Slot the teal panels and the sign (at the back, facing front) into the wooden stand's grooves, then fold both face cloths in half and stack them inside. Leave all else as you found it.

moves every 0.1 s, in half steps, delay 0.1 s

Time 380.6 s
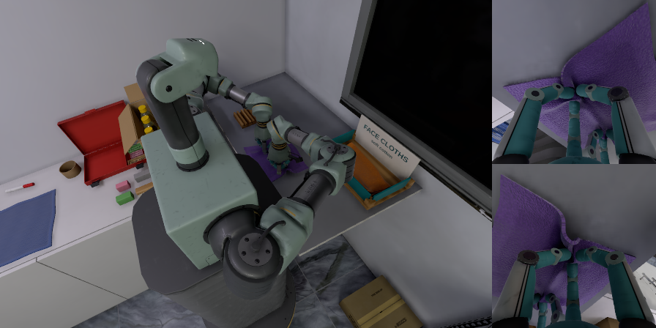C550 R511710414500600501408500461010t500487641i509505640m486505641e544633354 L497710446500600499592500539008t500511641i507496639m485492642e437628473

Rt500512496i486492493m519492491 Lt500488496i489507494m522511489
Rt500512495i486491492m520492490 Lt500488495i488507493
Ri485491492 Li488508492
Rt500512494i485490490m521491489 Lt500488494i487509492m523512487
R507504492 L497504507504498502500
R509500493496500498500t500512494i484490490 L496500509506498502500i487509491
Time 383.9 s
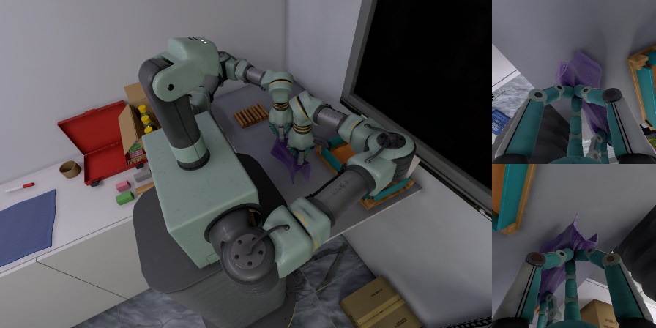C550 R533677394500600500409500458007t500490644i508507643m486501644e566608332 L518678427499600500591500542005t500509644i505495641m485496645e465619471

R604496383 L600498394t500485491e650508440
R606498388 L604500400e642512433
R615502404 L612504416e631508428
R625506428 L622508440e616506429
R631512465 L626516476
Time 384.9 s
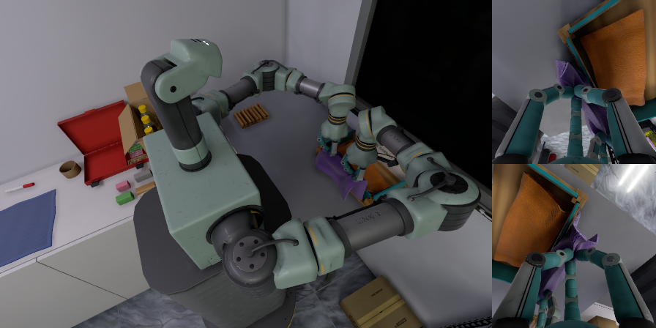C550 R580683381502600500409502458007t500490644i508507643m486501644e575609310 L566684414502600501591498542005t500509644i505495641m485496645e503621449

R607546540511500472500 L599548554515500474500
R600550535514502467500 L594550551517500468500
R593554532514502467500 L586554548517500468500
R587552529514502467500 L579552545517500468500
R578550526512500470500t500516491 L569552543516498472500
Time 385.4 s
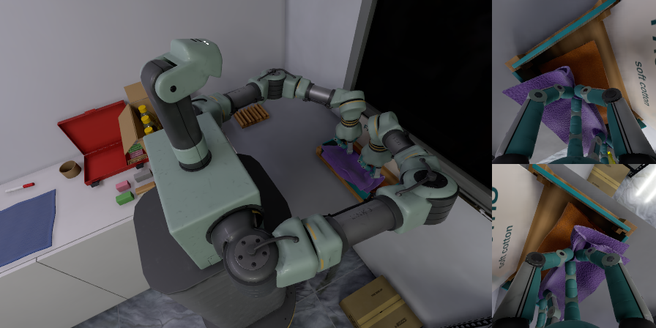C550 R598693389521597509412523459007t500490644i508507643m486501644e574616316 L584694423520597510589478541005t500509644i505495641m485496645e507628444

R571546521511500472500 L561548540513498473500
R562542517510502476500 L553544535512498477500i486510489
R553538513508502480500t500515491i482487487m525493485 L544538531510498480500t500486492i486509490m526510485
R537524504t500507495i490492493m517497492 L527524524t500493495i494505495m518505491
R523514496t500494500i504500500m503506499 Lt500507500i507497502m504497498
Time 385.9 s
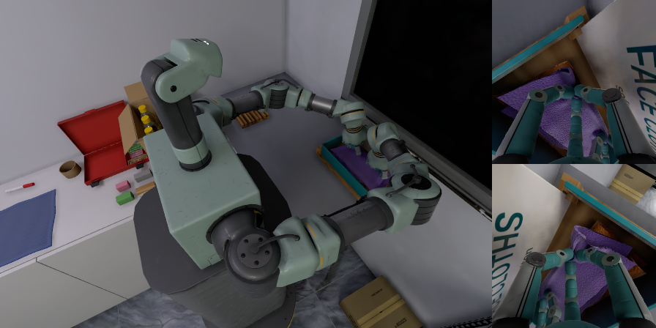C550 R608700394533593515415536461007t500490645i508507643m486501644e571624319 L594702427532594515585465539005t500509644i505496641m485496645e508635440

Rt500486502i513505503m494511502 L503504514t500515502i516492505m495492501
Rt500485502i515507503m493512501 Lt500516503i517491506m494491502
Rm491508502 Lt500512502i513492504m492491502
Rt500496501i506504502m495503501 Lt500504501i509495503m493493502
Ri504502501 Li508496502m494494502
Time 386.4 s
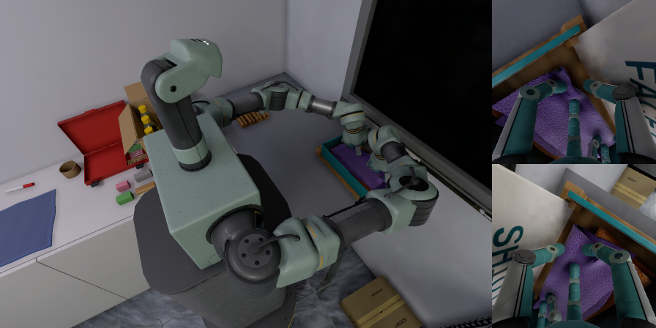C550 R610701393534593515416537461034t500474647i521512646m479513646e571625319 L595702429533593517584463540032t500526647i519489646m480488646e508635440

Rt500501500i503502501 Lt500499500i508496502m494495502
R500498496 L496500500t500499500
R500498494m500499501 L495500502i507496502
R501498492i503502502 L494500504i507496502m495497502
R502500490 L492502503m495497502
R502500490 L491502505i507497503
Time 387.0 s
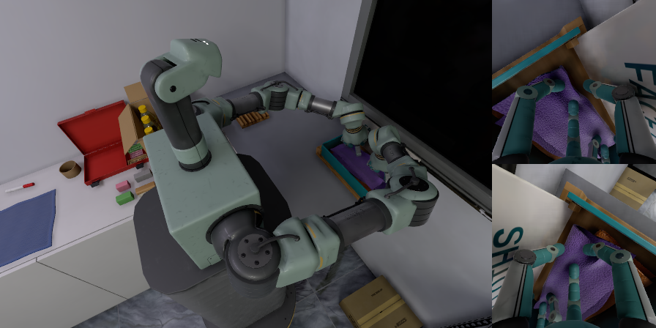C550 R610701392534593515416537461034t500475647i521513647m478512647e572625318 L594702430533593517584463540035t500525647i522487646m477486647e508635440

R502500490 L491504505
R502500490i504502501 L493504506m498498501
R502500490m500500499 L493504506
L493504506m500498501
Rm501501499
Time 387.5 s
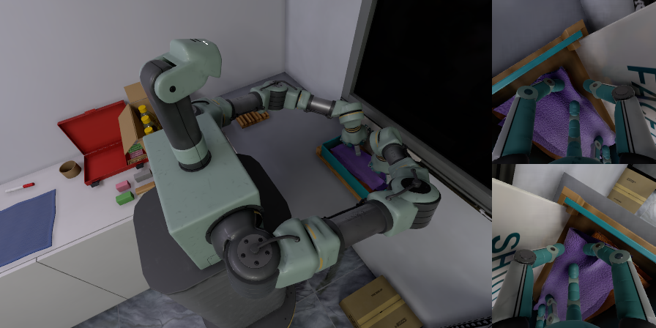C550 R611701391534593515416537461034t500475647i522513647m478512647e572625317 L594702430533593516584463540036t500525647i521487647m475487647e507636441

Lm501498501
Lm502498500
Lm503498500
L495504502502500501500m504498500
hold
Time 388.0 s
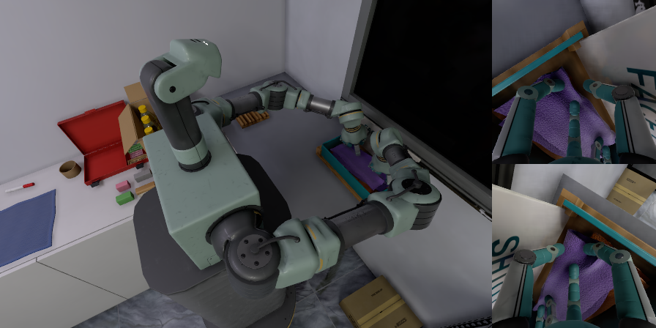C550 R611701391534593515416537461034t500475647i522513647m478512646e572625317 L594702430533593516584463540036t500525647i522487647m475487647e507636441

R496498498 Lm504499500
R496492498t500497500i506503500m497503500 L494498504t500503500i509496502m502497499
R491474496i507503500 L488478502i510496502
R486450492t500498500m497503501 L481450499
R472420484i505503501m498501501 L469418492499500502500i508496501m501497499
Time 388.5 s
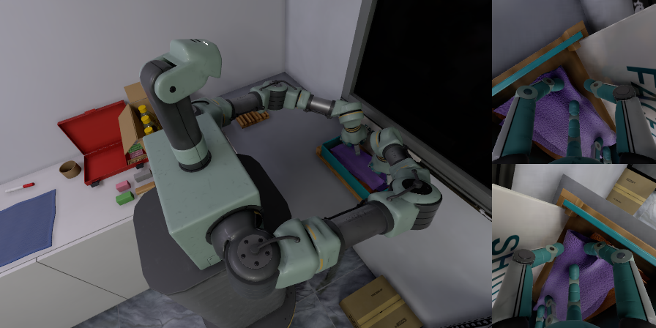C550 R611700391534593514416537462041t500472647i526514647m476514646e573623316 L593701431533593517584463539040t500528647i526486648m477486647e507634442

R457402474498500504500t500495500i504503500m495502500 L450394484498500506500t500504500i508495500m496497500
R432404455496500509500t500486500i509506500m488506500 L422396474495500511500t500513500i507495498m487495500
R413416438493500517500t500486500m488506500 L396412470493500517500t500514500i506495498m486495500
R399432426492500520500 L377430469490500520500i503497499
R393442419490500524500 L368442469489500521500
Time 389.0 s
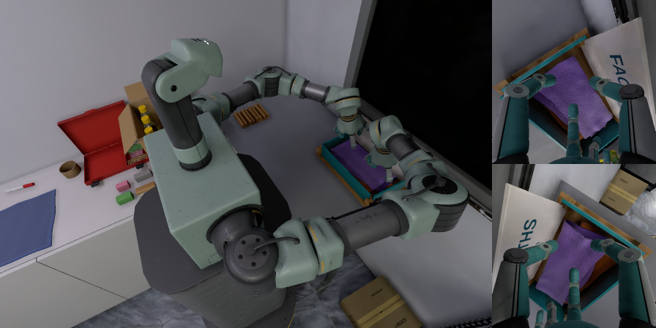C550 R598683383529595512414531461067t500458647i536521647m464520647e576610307 L579683427527595514586469540067t500542647i537479647m465480647e500622451

R389448418490500524500 L364446468488500523500
R389450418488500525500 L362448467488500525500
R389450418488500525500 L362448467488500525500
R389450418488500525500 L362448467488500525500
R391452418490500524500 L364450468488500525500e451482530
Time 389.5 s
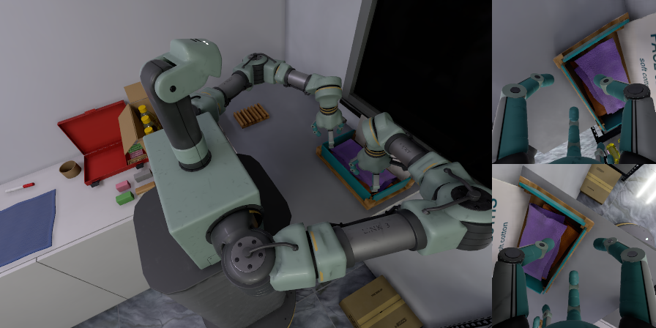C550 R577673367514599506410515459069t500457647i537521647m463521647e578602295 L553674421513599507589485542070t500543647i537478647m463479646e489615460

R396454423490500524500 L370454468490500524500e457482526
R411460433492500520500 L390460472492500520500
R429470447493500517500 L414470478493500517500
R455480467 L445480486
R477488482
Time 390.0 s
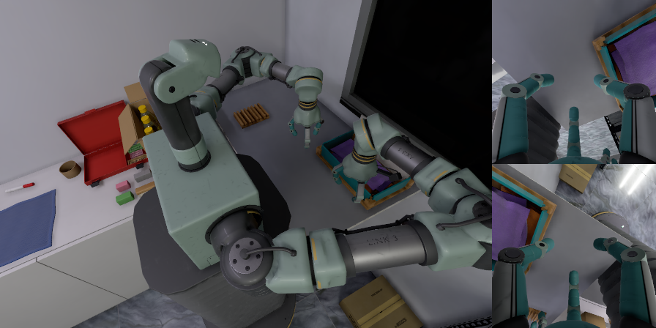C550 R561667356502600501409503459069t500457647i537521647m463521647e578599288 L533667417501600502590498543070t500543647i537478647m463479646e482612464

hold
hold
hold
hold
L497496497
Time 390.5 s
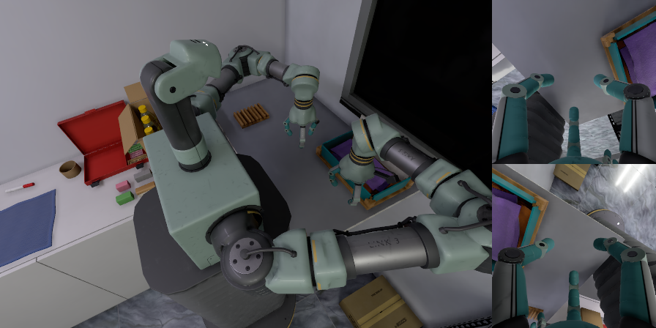C550 R559666355500600500409501459069t500457647i537521647m463521647e578599287 L531666416500600501590500543070t500543647i537478647m463479646e481612465

hold
hold
hold
hold
hold
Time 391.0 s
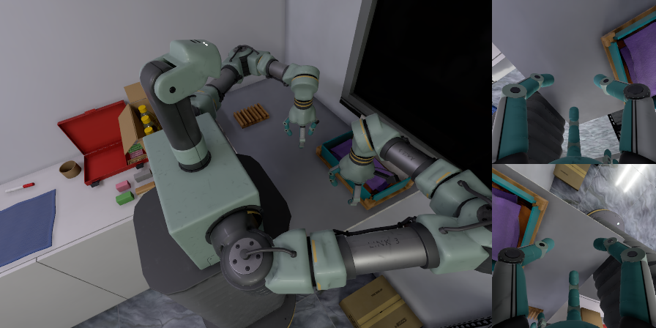C550 R559666355500600500409501459069t500457647i537521647m463521647e578599287 L531666416500600501590500543070t500543647i537478647m463479646e481612465

hold
hold
hold
hold
hold
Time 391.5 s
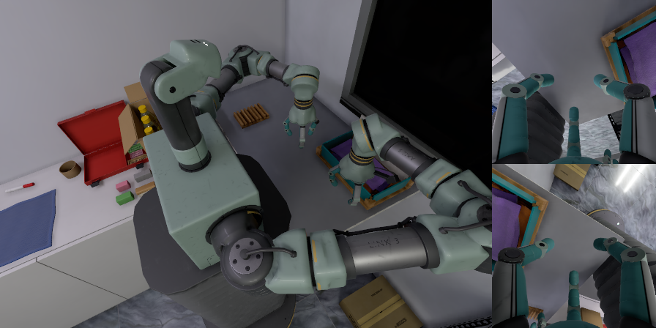C550 R559666355500600500409501459069t500457647i537521647m463521647e578599287 L531666416500600501590500543070t500543647i537478647m463479646e481612465

done
